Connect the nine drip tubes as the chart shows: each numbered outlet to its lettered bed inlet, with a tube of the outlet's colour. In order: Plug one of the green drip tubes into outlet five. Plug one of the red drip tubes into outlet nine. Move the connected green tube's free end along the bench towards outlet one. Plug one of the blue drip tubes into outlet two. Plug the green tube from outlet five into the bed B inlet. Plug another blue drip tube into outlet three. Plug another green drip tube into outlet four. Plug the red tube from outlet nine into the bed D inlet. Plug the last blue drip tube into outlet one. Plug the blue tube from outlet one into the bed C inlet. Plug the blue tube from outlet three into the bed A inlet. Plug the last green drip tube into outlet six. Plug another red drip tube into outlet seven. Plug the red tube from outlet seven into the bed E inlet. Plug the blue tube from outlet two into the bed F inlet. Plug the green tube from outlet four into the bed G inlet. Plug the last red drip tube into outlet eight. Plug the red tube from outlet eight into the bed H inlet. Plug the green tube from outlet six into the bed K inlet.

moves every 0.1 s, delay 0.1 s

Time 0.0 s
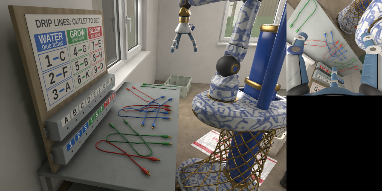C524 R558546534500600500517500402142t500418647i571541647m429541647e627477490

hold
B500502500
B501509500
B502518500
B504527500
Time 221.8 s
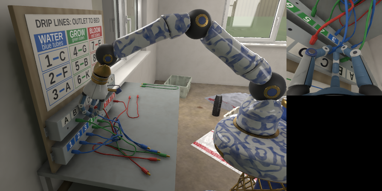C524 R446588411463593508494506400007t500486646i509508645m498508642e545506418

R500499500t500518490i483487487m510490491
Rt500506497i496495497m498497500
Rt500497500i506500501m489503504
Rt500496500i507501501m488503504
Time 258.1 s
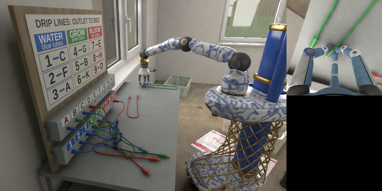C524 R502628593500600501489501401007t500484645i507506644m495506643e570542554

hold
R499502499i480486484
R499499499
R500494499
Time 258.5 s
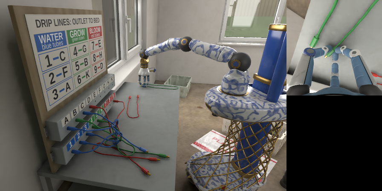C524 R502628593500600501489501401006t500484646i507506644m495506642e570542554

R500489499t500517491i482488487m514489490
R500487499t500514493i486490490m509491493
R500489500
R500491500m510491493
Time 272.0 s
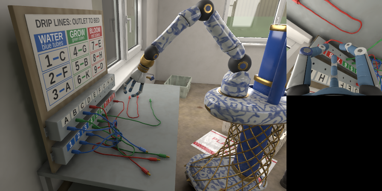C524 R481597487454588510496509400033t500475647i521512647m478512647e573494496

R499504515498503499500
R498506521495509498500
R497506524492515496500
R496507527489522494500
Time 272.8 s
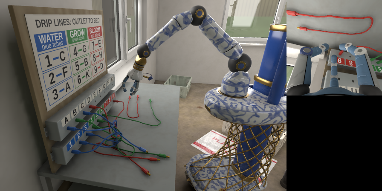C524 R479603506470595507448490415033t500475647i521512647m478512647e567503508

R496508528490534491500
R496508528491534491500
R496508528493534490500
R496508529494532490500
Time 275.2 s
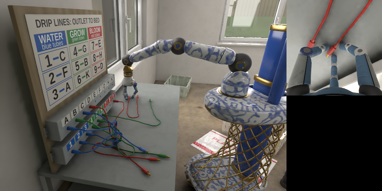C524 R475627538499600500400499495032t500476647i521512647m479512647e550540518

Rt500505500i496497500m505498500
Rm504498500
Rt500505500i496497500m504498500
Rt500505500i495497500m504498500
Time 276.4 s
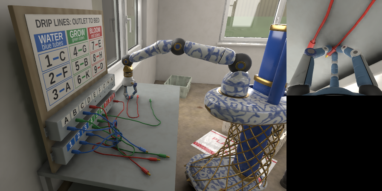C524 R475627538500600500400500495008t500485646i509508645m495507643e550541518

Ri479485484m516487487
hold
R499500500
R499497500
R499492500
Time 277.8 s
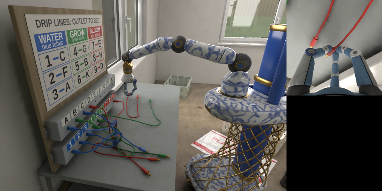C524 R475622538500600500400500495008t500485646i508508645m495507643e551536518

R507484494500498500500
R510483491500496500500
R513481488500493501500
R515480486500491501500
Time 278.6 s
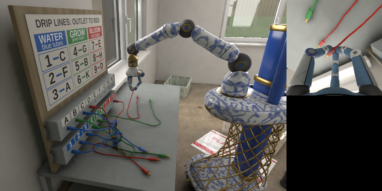C524 R485607526497600501404497471007t500485646i508508645m495507643e561511513

R507488462501476502500e511482491
R505491459502474502500e507486489
R503493454502472502500
R501494452502469502500
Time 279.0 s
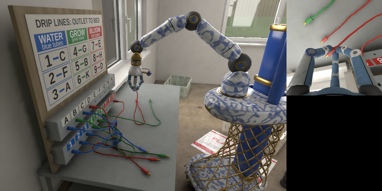C524 R487602509493600502421496439008t500485647i508508645m495507643e565504509

R498496449503467502500
R496497446504466503500t500517491i484488489m511489492
R491499445504467503500t500519490i482486487m513488490
R485501446504469503500t500521488i480485484m515487487
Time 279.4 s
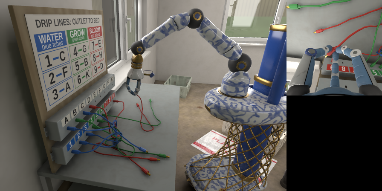C524 R486600487488599503460498408008t500485647i508508645m495507643e564504501

R479505452504474502500t500522487i478484483m516486486
R476509460503479502500
R474512474502486502500t500522488
R473515486501492501500
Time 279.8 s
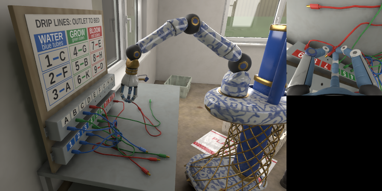C524 R476603467485599503496503400007t500485646i508508645m495507643e556514492

R471520494
R471525498500499501500
R479523500
R488517502
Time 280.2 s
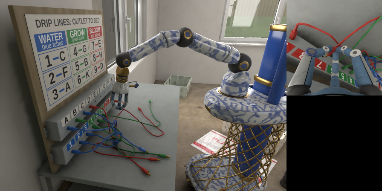C524 R465612465485599503501503400007t500485646i508508645m495507643e548530487

R494509502t500520490i481486486m514487489
Rt500516492i486488490m509490493
hold
Rm510490492
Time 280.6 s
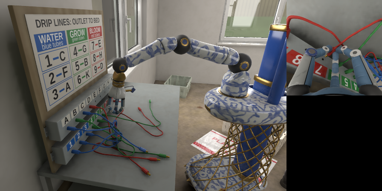C524 R462615465484599503501503400007t500485647i508508645m495507643e547533487

Ri485488489
hold
R498498501500499500500t500518491i484487488m511489491
R494496501500498498500
R493496501500497497500
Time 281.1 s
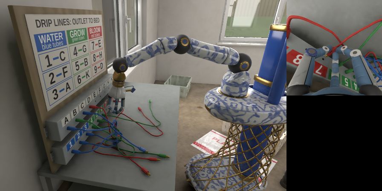C524 R462615465484599503501503400007t500485647i508508645m495507643e547535486

R494499501
R495500501
R495501501
R495500501500500501500
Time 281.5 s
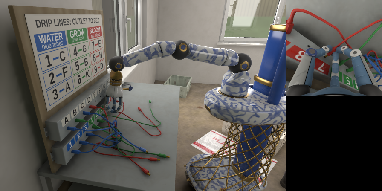C524 R459614466486599503504503400007t500485647i508508645m495507643e546541484

R496499501501500503500
R495497501501501506500
R495497501502500508500t500519490i482486487m513488490
R495497501502500509500t500521488i479484484m515486487
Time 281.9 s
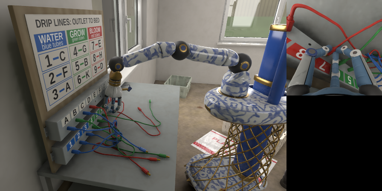C524 R457614466481598504503505400008t500485647i508509645m496508643e547537485

R495498501502500510500t500523486i477483481m517485485
R495498501502500511500t500524485i476482480m518484484
R494498501502500511500
R493499501502500510500t500524486
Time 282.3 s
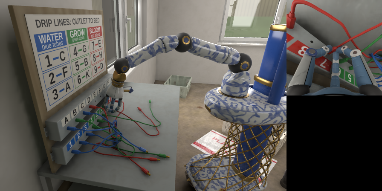C524 R456614466468595507502508400007t500486646i509509645m497508643e549528486

R492499501502500509500
R491499501501500509500
R491499502501499508500
R494500501501499506500
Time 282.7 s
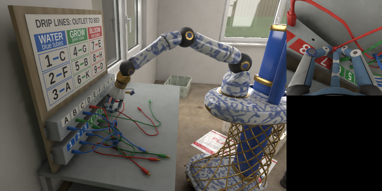C524 R455613466457590509501510401007t500486646i509509645m499508642e552523484

hold
hold
R497500500
R500500500500500501500i475482480m515485485
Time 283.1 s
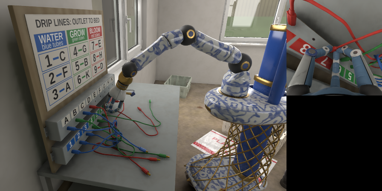C524 R455613466455589510501511401007t500486646i509509645m499508642e552522484

R500500500t500517491i482486487m509488491
Rt500505497i496494496m498498499
Rt500496500i506500501m488503504
Rt500495500i508501501m486504504
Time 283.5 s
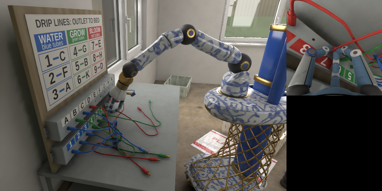C524 R456613466454588510501511401008t500485647i509509645m497508643e552521484

Rt500495500i509500501m488502503
Ri507500501
Rt500499500m495500501
R500499500t500501500i499500500m494500502
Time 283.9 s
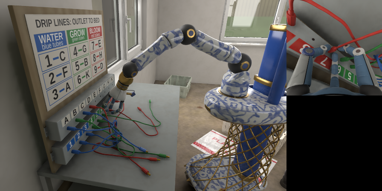C524 R455614466454588510501511401022t500480646i518510646m487510645e553521483

hold
Rm493500502
hold
Rm493500502
R500498500t500497500i502502500m490501502
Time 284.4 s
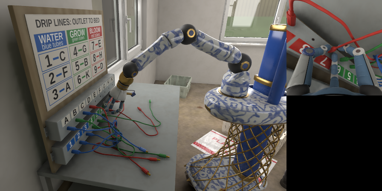C524 R456613466454588510501511401021t500481646i517510646m486510646e553521483

R503492499500501500500t500495500i504503500m487503501
R508485498499502499500i504502500m487503501
R516479497496507497500m488503501
R521476497493513495500m495502500
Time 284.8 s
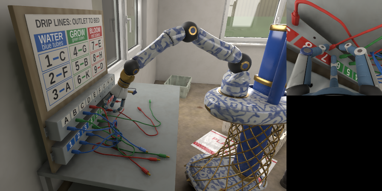C524 R459608465456589510496509400035t500476646i520512646m473512647e555516484

R524477497491516493500m504500499
R526481500490518492500m507499499
R527488508490521491500
R528496516490524490500
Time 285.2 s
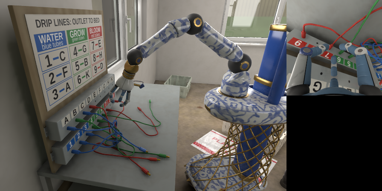C524 R470600466467594507470497405033t500476646i521512646m478512646e560508486

R527505525490528488500e503496519
R527511532490531486500
R526515535491532485500
R524515535493530487500
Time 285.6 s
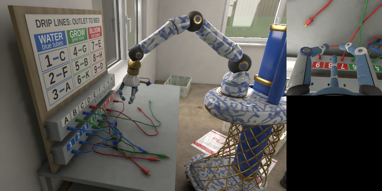C524 R482604478487599503432494427032t500476646i521512646m479512646e561507494

R522514532496523489500
R519513527498516492500
R517513524499509495500
R515513522499504498500
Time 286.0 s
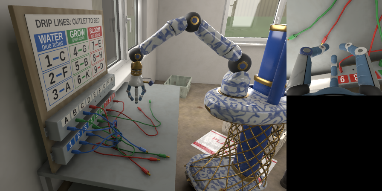C524 R491610490499600500415500448032t500476646i521512646m479512646e561507500

R511514515
R506513507
R502508502
R501503501
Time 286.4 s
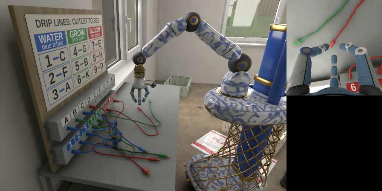C524 R494616494500600500414500448032t500476646i521512646m479512646e561508503

hold
hold
R499508501
R499516501500499500500
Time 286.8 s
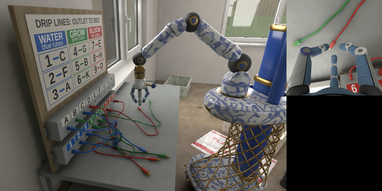C524 R494617495500600500414500448032t500476646i521512646m479512646e561509503

R498521501
R498522501
R499520501
R500515500500499500500
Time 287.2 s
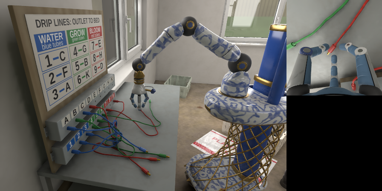C524 R494626495500600500415500448032t500476646i521512646m479512646e557514503

R500507500
hold
Rt500504500i496498500m503499500
hold
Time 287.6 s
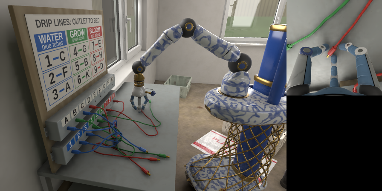C524 R494627495500600500415500447032t500476646i521512646m479512646e557515503

Rt500504500
Rt500504500i496498500m503498500
Rt500504500i496498500m503498500
Rt500504500
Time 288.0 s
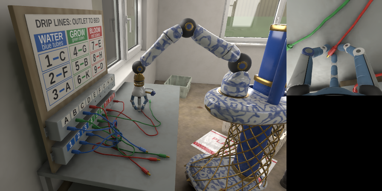C524 R494627495500600500415500447022t500481646i516509646m483510646e557515503

Rt500504500i496498500m503498500
Rt500504500i496498500m503498500
R500503499t500502500i496497500m503498500
Ri499499500m501500500
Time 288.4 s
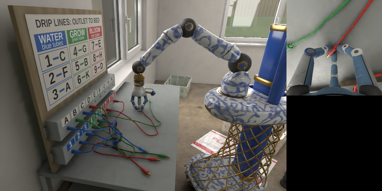C524 R494627495500600500415500447017t500483647i513508647m485509646e557515503

Rt500509496i490494494m509495495
R500503500t500517491i481489487m518489488
Rt500522488i475485481m524485483
Ri478485483m519487486
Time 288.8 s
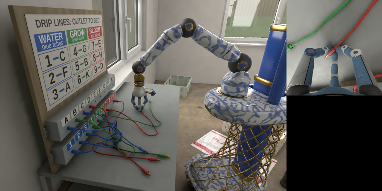C524 R494628495501600500415500447008t500485646i508508644m494507642e557515503

Rm516488488
Ri480485485
R499500499
R499496499
R499491499
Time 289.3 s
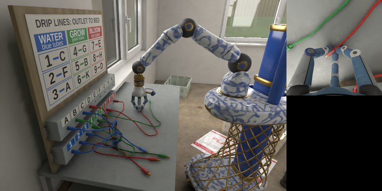C524 R494627495500600500415500447007t500485646i507508644m495507642e557514503

R500487500t500515492i486488490m509491493
R500487500t500515493i487489491m508491494
R500490500
R500494500
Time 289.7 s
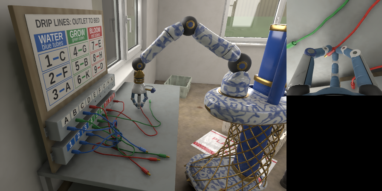C524 R494622495500600500415500447008t500485646i507508645m494507642e559512503

hold
hold
hold
R500494501
R501488501
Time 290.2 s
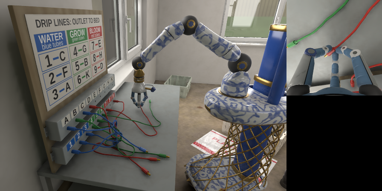C524 R494622495500600500415500447008t500485646i507508645m494507642e559511503

R501483501
R502482502500498500500
R502480503500494501500
R503480503501489501500
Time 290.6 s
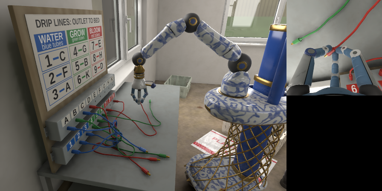C524 R494614496500600500417500445008t500485646i507508645m494507642e562507504

R503479502501485502500
R503479503501483502500
R504479504501480502500
R503478504501478502500
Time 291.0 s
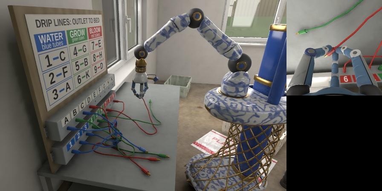C524 R495605497497600501431498427008t500485646i507508645m494507643e568501505

R504476503501476502500t500517491i485487489m510490492
R504475504502473503500t500516492i486488490m509491493
R504473505503471503500i485488489m510490492
R505471505503471503500t500519490i483486487m513489490
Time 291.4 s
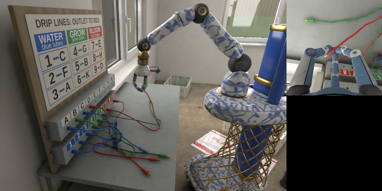C524 R497595499492600502463499407008t500485646i507508645m494507642e575495508

R505471505503474502500t500521489i481485485m515488489
R505473504503478502500t500522488i480484484m516487487
R503479503502484501500t500519490i482486487m513489490
R502484502501490501500t500515492i487488490m509491493
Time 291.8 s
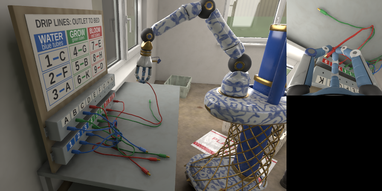C524 R499583501488599503499503400007t500485646i507508644m494507643e582490509

R501491502500495500500
hold
hold
hold
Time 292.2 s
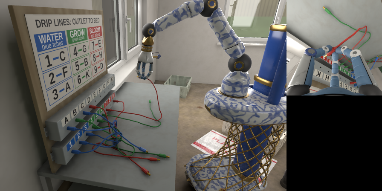C524 R499580501487599502506503400008t500485646i507508645m494507643e583490510

B500501500
B502506500
B506515500
B511527500
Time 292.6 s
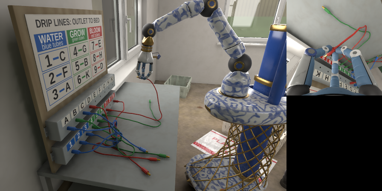C524 R499580499487599502506503400008t500485646i507508645m494507643e582490507

R500500498501500500500 B516538501
B519546501
B521553501
R500500500 B523558500
